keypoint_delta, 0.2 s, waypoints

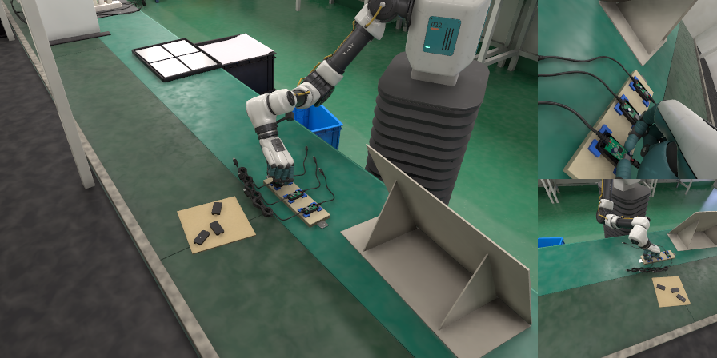R 22 788 992, -15 98 -16, 62 -3 -78, 6, tips 18 29 107, 18 56 109, 6 45 65, -10 42 58, -22 41 52. Base. Camera 810, 0 61 79, 100 1 0

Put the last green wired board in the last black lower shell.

R501504501505499495497499504t500502498i501494497m500500500r500499500l501499501 B500500500
